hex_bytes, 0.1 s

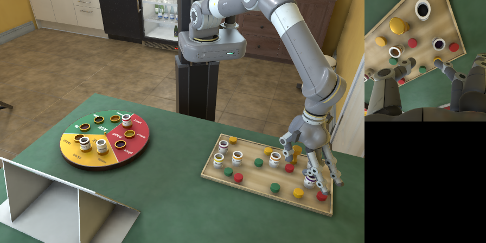R 364 669 661, 0 100 0, 53 1 -85, 45, tips 0 -36 176, 30 122 159, 0 33 178, -30 122 160. Base. Camera 769, 0 60 80, 100 1 0

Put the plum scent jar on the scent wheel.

889882814800800800B42800800800800800800800800800800800800800800800
